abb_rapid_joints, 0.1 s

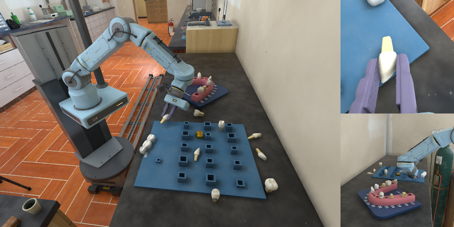R joints -28 50 -13 80 -64 87 -82, 629 61 44, -1 -76 -64, -100 -2 4, 20. Torso joints 451. Camera 1017 -368 491, -51 61 -61, 79 61 -6
MoveAbsJ [-27.8,50.0,-13.4,80.2,-63.8,87.4,-81.5], vmax, fine, tool0;
g_MoveTo 20.2;
Set_torso [451.4];

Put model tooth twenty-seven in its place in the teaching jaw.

MoveAbsJ [-26.0,48.0,-8.2,75.0,-57.5,90.4,-89.4], vmax, fine, tool0;
g_MoveTo 0.3;
